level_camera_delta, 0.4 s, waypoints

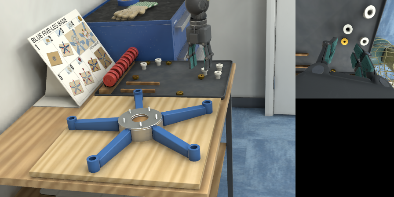R 143 583 1544, 0 100 -1, 87 0 -50, 50. Base. Camera 657, -4 42 91, 99 10 0

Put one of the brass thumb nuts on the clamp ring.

R500505501501500500500 B500500500
